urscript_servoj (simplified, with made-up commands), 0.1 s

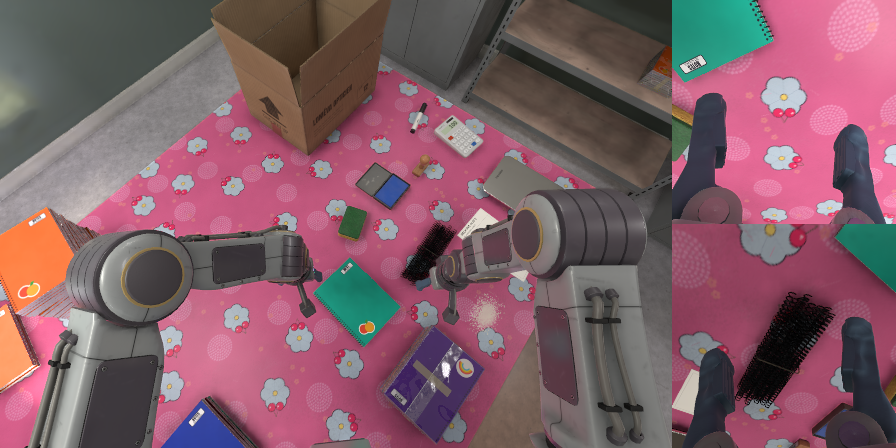R joints 110 4 -6 109 -4 -1 -6, 324 -260 563, 0 0 -100, 0 100 0, 72. L joints 106 -5 35 94 33 -13 7, 362 65 595, 0 0 -100, 0 100 0, 72. Torso joints 647. Base. Camera 216 -5 1296, 36 -3 -93, -9 -100 0
right: servoj([1.9193, 0.0681, -0.0990, 1.9031, -0.0698, -0.0159, -0.0968])
right: rq_move(0)
left: servoj([1.8491, -0.0801, 0.6134, 1.6320, 0.5820, -0.2266, 0.1179])
left: rq_move(0)
set_torso([0.647])
set_base([0.000, 0.000, 0.0000])

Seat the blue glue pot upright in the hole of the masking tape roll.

right: servoj([1.9169, 0.0681, -0.0985, 1.9014, -0.0697, -0.0154, -0.0964])
left: servoj([1.8473, -0.0714, 0.6097, 1.6398, 0.5802, -0.2187, 0.1219])
set_base([0.000, 0.000, 0.0001])
